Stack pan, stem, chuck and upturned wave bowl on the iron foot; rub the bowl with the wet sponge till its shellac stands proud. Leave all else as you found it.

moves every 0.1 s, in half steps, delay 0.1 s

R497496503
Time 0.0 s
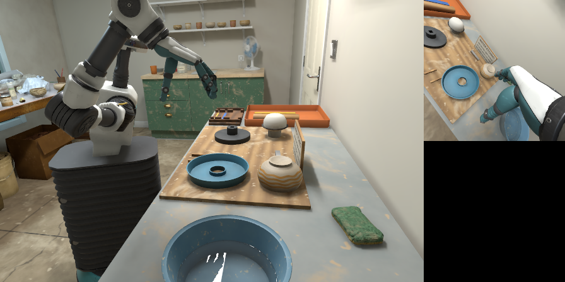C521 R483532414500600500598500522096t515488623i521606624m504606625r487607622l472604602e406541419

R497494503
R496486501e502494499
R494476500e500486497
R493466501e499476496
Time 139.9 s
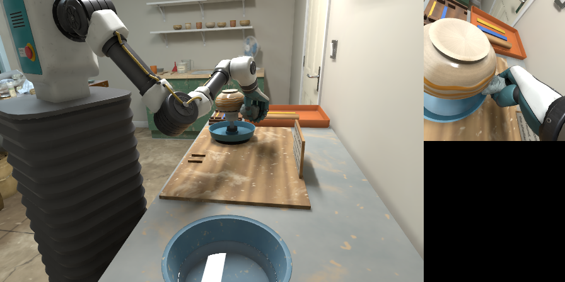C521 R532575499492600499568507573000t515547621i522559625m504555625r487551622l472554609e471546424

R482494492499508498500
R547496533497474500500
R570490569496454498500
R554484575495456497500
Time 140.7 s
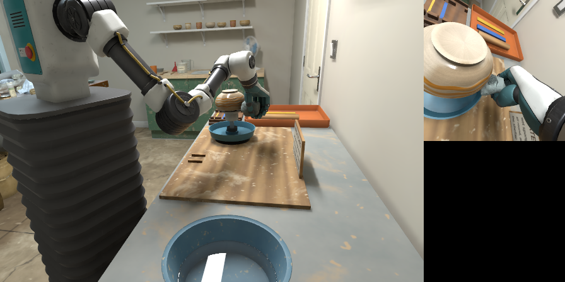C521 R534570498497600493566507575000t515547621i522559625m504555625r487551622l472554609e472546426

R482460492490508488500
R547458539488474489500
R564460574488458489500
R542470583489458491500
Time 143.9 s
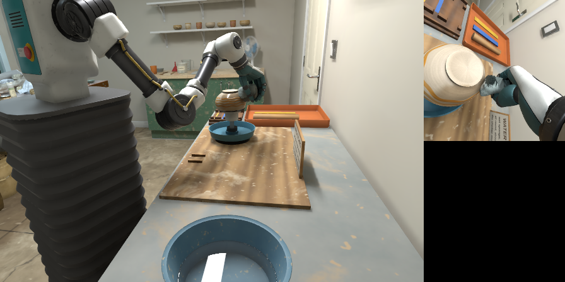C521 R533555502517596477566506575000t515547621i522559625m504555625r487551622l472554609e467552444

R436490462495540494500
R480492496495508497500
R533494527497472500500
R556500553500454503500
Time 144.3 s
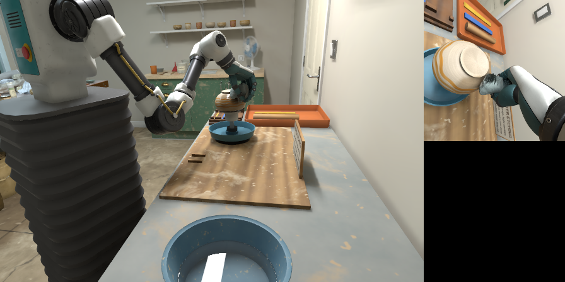C521 R527553498517595473574506567000t515547621i522559625m504555625r487551622l472554609e460555447

R544506557501456504500
R512508511505488506500
R481508456508524506500
R453518430511542509500
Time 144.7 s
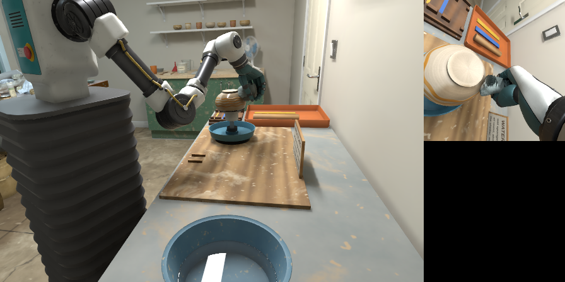C521 R534556503517596478561507579000t515547621i522559625m504555625r487551622l472554609e468550447

R447528438512540514500
R496540480511506516500
R553544525514472517500
R566546565513456518500
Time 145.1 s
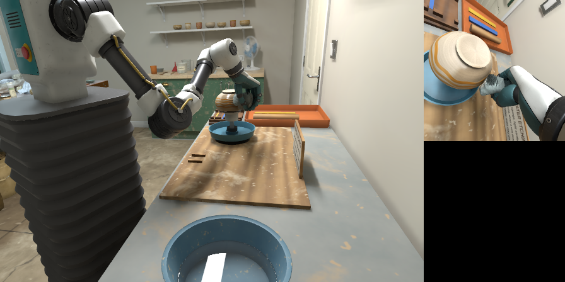C521 R530563495505599485571508570000t515547621i522559625m504555625r487551622l472554609e468550429

R546544579513458518500
R505534527512488514500
R469522461509522508500
R436514431507542505500
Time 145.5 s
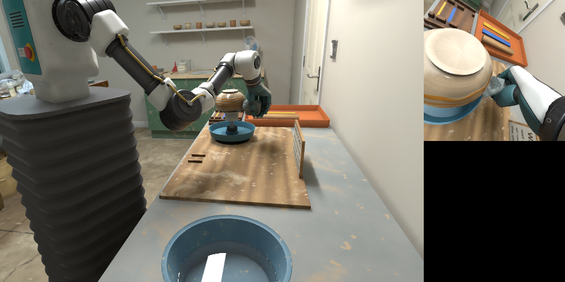C521 R536572503494600493557509581000t515547621i522559625m504555625r487551622l472554609e474546433

R426506447507540505500
R481504493503506503500
R545502538500472503500
R564498574498454501500
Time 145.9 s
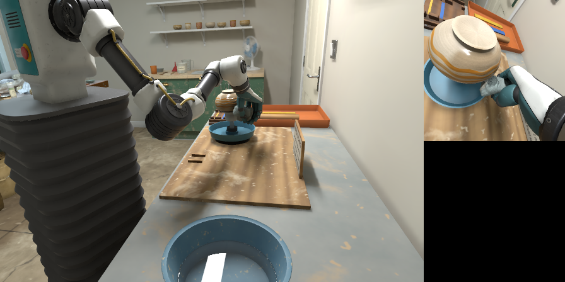C521 R531574497491600497565508576000t515547621i522559625m504555625r487551622l472554609e471545421

R545496580500456500500
R508496522499488498500
R476494450497526497500
R442486423498544494500
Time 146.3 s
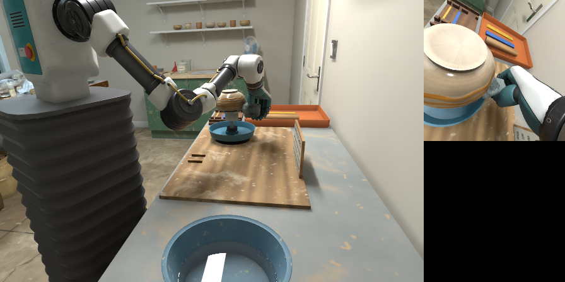C521 R536574505491599495554509583000t515547621i522559625m504555625r487551622l472554609e474546433

R432480439498540494500
R484480487495506494500
R550480536491472492500
R569474578489454491500
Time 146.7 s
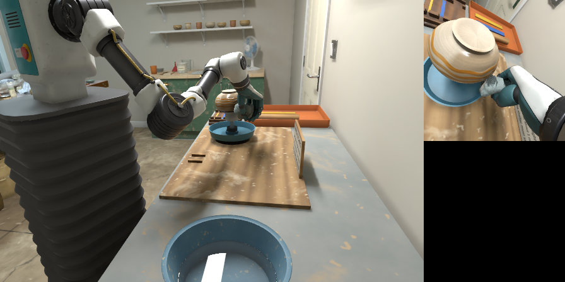C521 R530571495495600494566508574000t515547621i522559625m504555625r487551622l472554609e470545418

R549468585491456489500
R507460523491488489500
R472456452491524487500
R442460426491540487500
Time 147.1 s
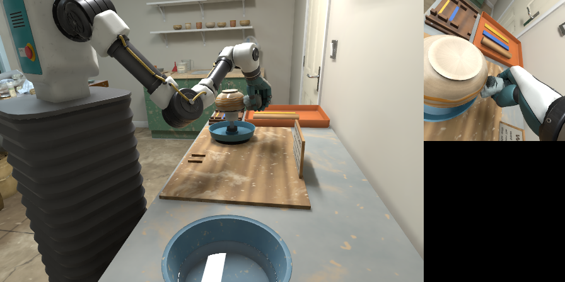C521 R538565505503599486553510584000t515547621i522559625m504555625r487551622l472554609e474546438

R429464442491540487500
R448480473493528492500
R473494497496514498500
R493500504
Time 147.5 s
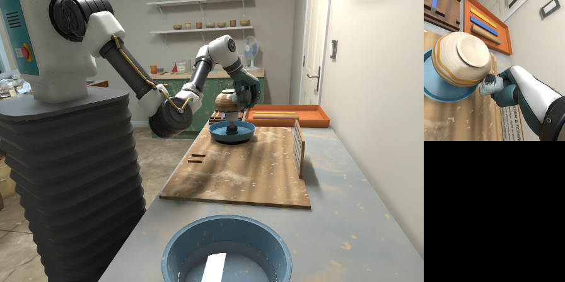C521 R526559493507598480573509568000t515547621i522559625m504555625r487551622l472554609e467551431

R497500503
hold
hold
hold
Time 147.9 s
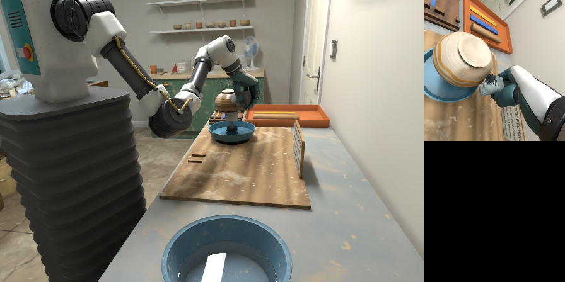C521 R526560494506598480573509568000t515547621i522559625m504555625r487551622l472554609e467551431

R497496503
hold
hold
hold
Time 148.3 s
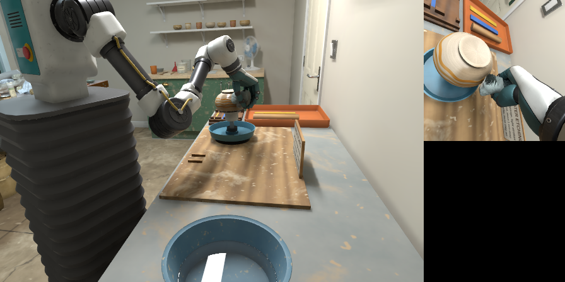C521 R526559494506598480573509568000t515547621i522559625m504555625r487551622l472554609e467551431

R497498503
hold
hold
hold
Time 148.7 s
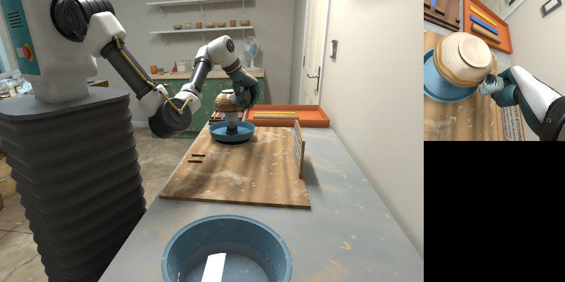C521 R526560494506598480573509568000t515547621i522559625m504555625r487551622l472554609e467551431

R520484520498494491500
R538472541495484485500
R539474564495470485500
R527482569494464490500
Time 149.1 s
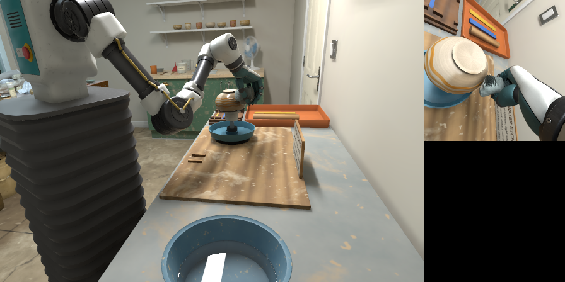C521 R532556499514597479568506573000t515547621i522559625m504555625r487551622l472554609e467551438

R500486524493490492500
R471484469495522494500
R447490448497540497500
R442498457499538498500
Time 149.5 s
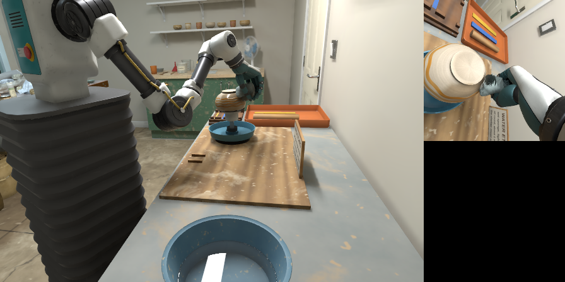C521 R531554501519595475568506573000t515547621i522559625m504555625r487551622l472554609e466552447

R487502490500506503500
R536500524501472504500
R556504553502454506500
R542510559502456506500
